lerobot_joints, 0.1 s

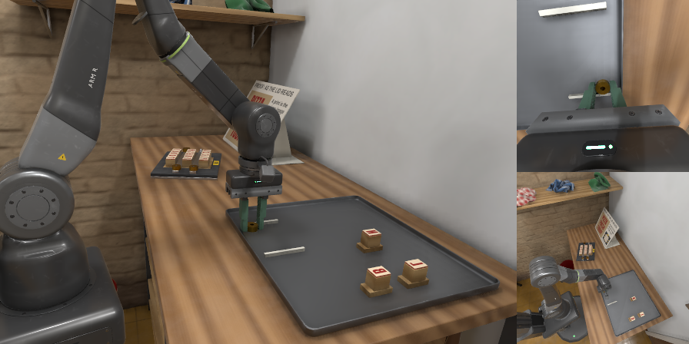R joints 1 29 104 0 47 -80, 453 -74 17, 0 0 -100, -98 20 0, 25. Torso joints 444. Base. Camera 78 -677 365, 51 80 -31, 85 -52 5
{"j1.pos": 1.3, "j2.pos": 29.2, "j3.pos": 104.0, "j4.pos": -0.1, "j5.pos": 47.0, "j6.pos": -79.8, "grip.pos": 23, "t1.pos": 443.6, "forward.pos": 0.0, "left.pos": 0.0, "turn_left.pos": 0.0}

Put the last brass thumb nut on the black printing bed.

{"j1.pos": 1.2, "j2.pos": 27.7, "j3.pos": 103.4, "j4.pos": -0.1, "j5.pos": 49.1, "j6.pos": -79.7, "grip.pos": 0, "t1.pos": 443.8, "forward.pos": 0.0, "left.pos": 0.0, "turn_left.pos": 0.0}
